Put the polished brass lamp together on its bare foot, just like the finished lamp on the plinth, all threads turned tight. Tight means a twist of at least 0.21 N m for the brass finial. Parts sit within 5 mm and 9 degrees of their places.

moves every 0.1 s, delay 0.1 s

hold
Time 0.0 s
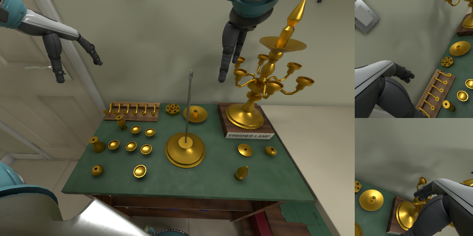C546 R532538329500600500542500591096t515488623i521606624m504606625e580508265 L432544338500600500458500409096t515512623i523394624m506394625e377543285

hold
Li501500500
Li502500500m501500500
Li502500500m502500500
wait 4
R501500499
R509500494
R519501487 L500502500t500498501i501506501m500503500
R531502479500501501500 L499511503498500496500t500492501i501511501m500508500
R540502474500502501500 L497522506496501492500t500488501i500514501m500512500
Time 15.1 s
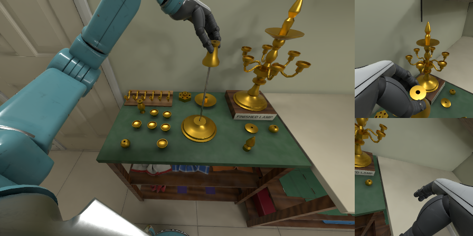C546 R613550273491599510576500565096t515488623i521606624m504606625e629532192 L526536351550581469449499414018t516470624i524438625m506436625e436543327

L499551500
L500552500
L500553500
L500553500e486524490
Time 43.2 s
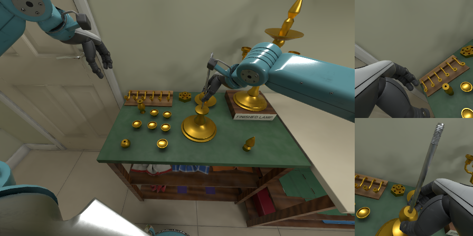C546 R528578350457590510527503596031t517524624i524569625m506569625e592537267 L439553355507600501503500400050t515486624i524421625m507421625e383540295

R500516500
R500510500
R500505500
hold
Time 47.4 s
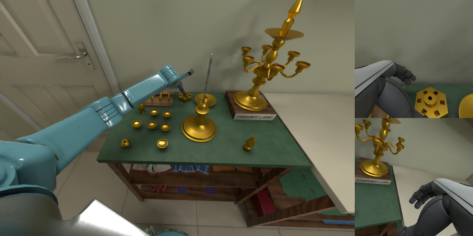C546 R605553284486598513569500572053t515513624i524580625m506580625e629528200 L506607405544587523545500411088t515505624i524402626m507402625e443574321

R526494476496508497500
R516496485497505498500
R507498493
hold
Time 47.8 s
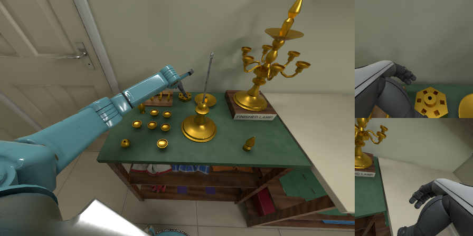C546 R614550275491599510576500565053t515513624i524580625m506580625e629530192 L506607404545587523545500411088t515505624i524402626m507402625e443574321

hold
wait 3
L500500501
hold
hold
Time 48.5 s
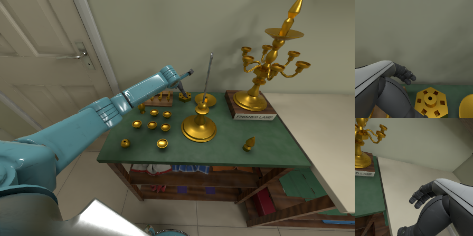C546 R614550275491599510576500565053t515513624i524580625m506580625e629530192 L506607405544587523545500411088t515505624i524402626m507402625e443574321

hold
L505509503
L509519505
L511522505
L509519505t500497500i500502500m500503500
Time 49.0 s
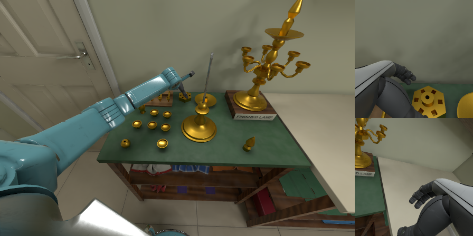C546 R614550275491599510576500565053t515513624i524580625m506580625e629530192 L508611406545587522545500411088t515505624i524402626m507402625e446574320

L508515504t500496501i500501500m500502500
L507513503t500489501i499505500m500505500
L505508502t500498500i499500500m500501500
Lt500494500i500503500m500504500
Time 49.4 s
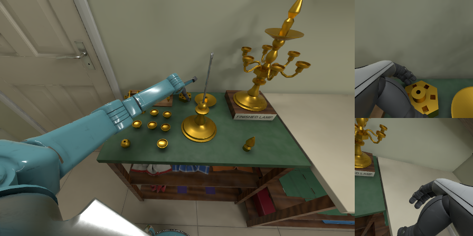C546 R614550275491599510576500565053t515513624i524580625m506580625e629530192 L511618407545587522545500411081t515500625i524404626m507405625e452575320

Lt500505499i500499500m500499500
Lt500500499i500502500m500503500
Lt500497500i500504500m500505500
Lt500495500
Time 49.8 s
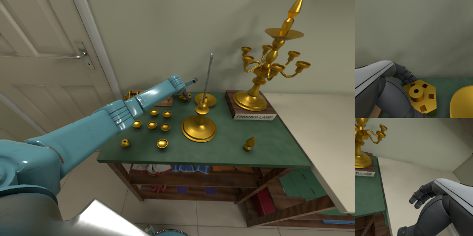C546 R614550275491599510576500565053t515513624i524580625m506580625e629530192 L512619408545587523545500411078t515499624i524406626m507406625e453575320

Lt500495500i500504500m500505500
Lt500501500i500504500m500501500
Lt500501500i500504500
Lt500499500i500499500
Lt500484500i500505500m500507499
Lt501471497i499512500m500513498
Lt502462494i499518499m499518497
hold
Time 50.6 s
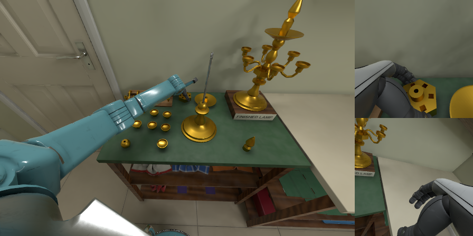C546 R614550275491599510576500565053t515513624i524580625m506580625e629530192 L512619408545587523545500411066t515493625i524412625m506412625e453575320

Lt502463493i499519499m499520497
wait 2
L499489500
L499476499500501500500
L501459494501505499500e482488507
L500449486501510499500
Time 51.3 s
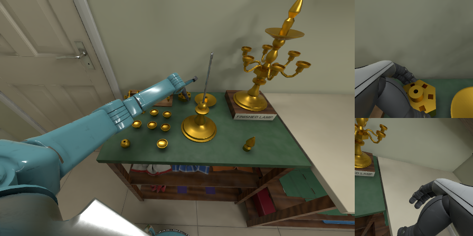C546 R614550274491599510576500565053t515513624i524580625m506580625e629530191 L511615407544587522545500411066t513493625i523412626m506412625e451574320

L498445479500513500500
L498444476500513500500t505463493
L498444475500513500500
L497444474500513500500
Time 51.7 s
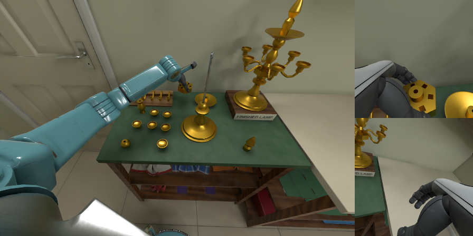C546 R614550274491599510576500565053t515513624i524580625m506580625e629530191 L511595400547587516531500405066t513493625i523412626m506412625e441569322

L496444473500513500500e481480504
L496444472500513499500e483479504
L496445471500513499500e486479504
L496446471499512500500e491478504
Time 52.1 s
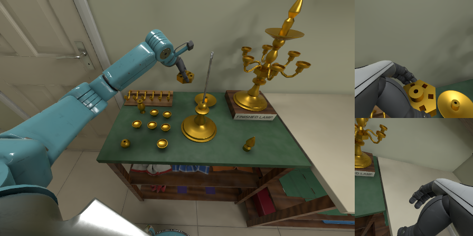C546 R614550274491599510576500565053t515513624i524580625m506580625e629530191 L510574388549587507513501401066t514493625i523412626m506412625e433562324

L496446470500512500500e493478503
L497446468500513499500e494478503
L498448467500513499500e497478503
L500450466500512500500e502476504
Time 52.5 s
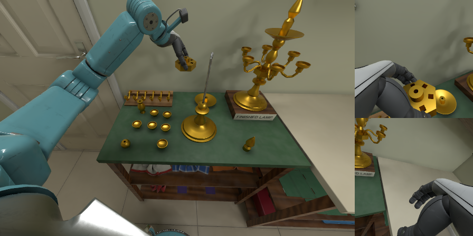C546 R614550275491599510576500565053t515513624i524580625m506580625e629530191 L508553376550587498496501400066t514493625i523412626m506412625e429554325

L503451464500512500500
L505455463500512500500
L505463469499510500500
L505474477499507500500
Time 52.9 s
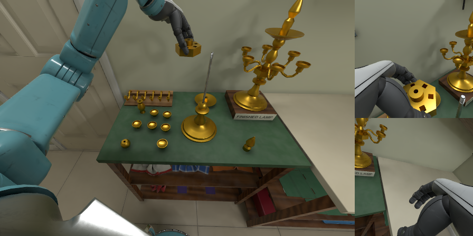C546 R614550274491599510576500565053t515513624i524580625m506580625e629530191 L509534361549587490479501402066t514493625i523412626m506412625e431545326

L503485488
hold
L500497499
hold
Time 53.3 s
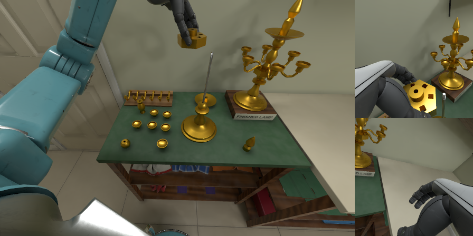C546 R614550274491599510576500565053t515513624i524580625m506580625e629530191 L511528355548587486473500404066t515493625i523412626m506412625e433541327

hold
hold
L510498497501500500500
L521498494
L530498491501500500500t505463493i498519499m500519496
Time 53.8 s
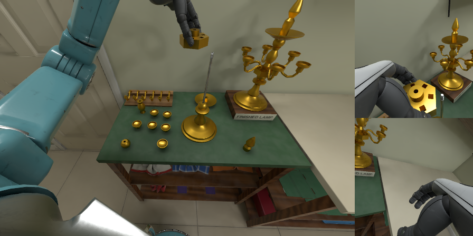C546 R614550274491599510576500565053t515513624i524580625m506580625e629530191 L514528354548587487473500404066t514493625i523412626m506412625e435541327

L532499490501500500500
L525501492502500499500
L516504494
L507506497
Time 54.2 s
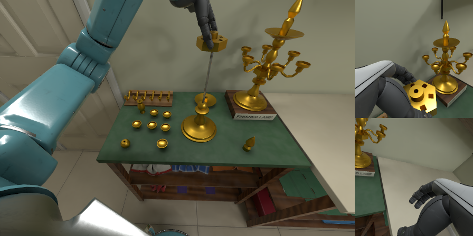C546 R614550274491599510576500565053t515513624i524580625m506580625e629530191 L525529351548587488473502404066t516493625i522412626m506412625e443540328

L502507499
L500508500
L499509500
L499517500
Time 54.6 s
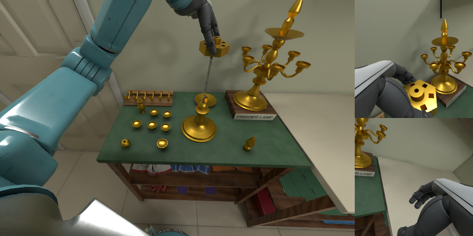C546 R614550275491599510576500565053t515513624i524580625m506580625e629530192 L526532350549586489473503404066t517493625i522412626m506413625e444543328

L500529500t500463493
L500547500
L500547500e483529495
L500551500e482530493
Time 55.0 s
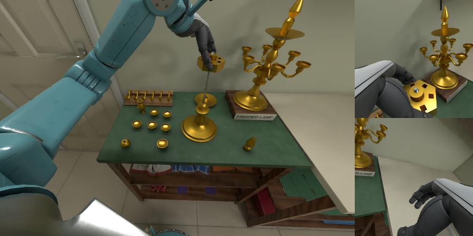C546 R614550274491599510576500565053t515513624i524580625m506580625e629530191 L526545350548587488473502404066t516493625i522412626m505413625e441550327

L500552500e484530492
L500552500e485529490
L500549500e487526490
L500537500e490519492
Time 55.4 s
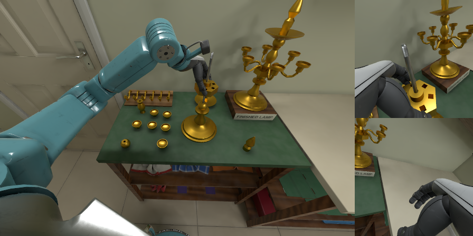C546 R614550274491599510576500565053t515513624i524580625m506580625e629530191 L526568350549587488473502404066t515493625i522412626m505413625e434563324

L500525500e494512494
L500515500e497507496
L500509500e498504498
L500504500
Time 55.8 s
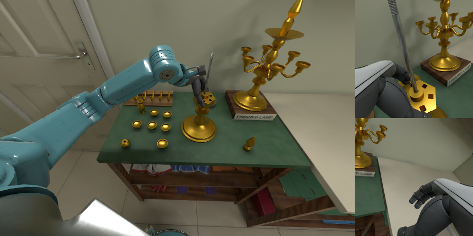C546 R614550275491599510576500565053t515513624i524580625m506580625e629530192 L526579350549587488473502404066t515493625i522412626m505413625e431569321

hold
hold
L501500500t501481499i500509500m501510499
Lt500501500i500501500m500501500
L500500500i500499500m500499500
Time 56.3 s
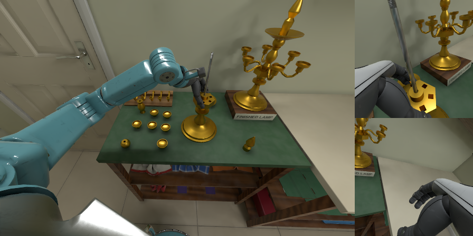C546 R614550274491599510576500565053t515513624i524580625m506580625e629530192 L526579350549587489473502404066t514494625i522412626m506413625e430570321

Lt500501500i500498500m500498500
Lt501501500i500497500m500498500
Lt501501500i500497500m500497500
Lt501509499i500491500m500492500
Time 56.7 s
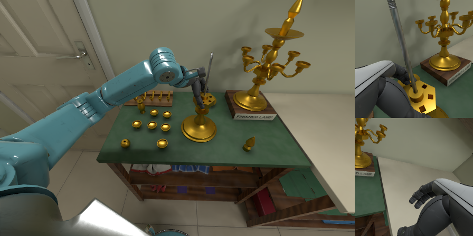C546 R614550274491599510576500565053t515513624i524580625m506580625e629530192 L526579351549587489473502404072t514497624i522410626m506410625e430570321

Lt500508500i501492500
Lt500505500i501495500m501496500
Li501501500
L497495501i501503500
